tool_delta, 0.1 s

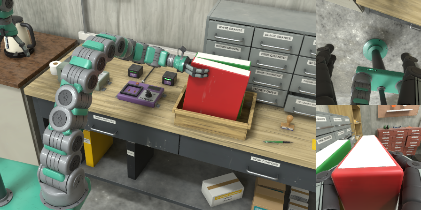R 234 766 1350, 95 6 -31, -31 0 -95, 50, tips 0 -33 145, 12 34 147, -12 34 146. L -656 769 1466, -1 100 0, 99 1 -13, 126, tips 0 75 145, 12 -74 147, -12 -74 147. Camera 1648, 1 58 81, 100 -2 0

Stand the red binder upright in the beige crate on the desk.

R487500501500500500485t500532488i500473492m500474494 L500500500
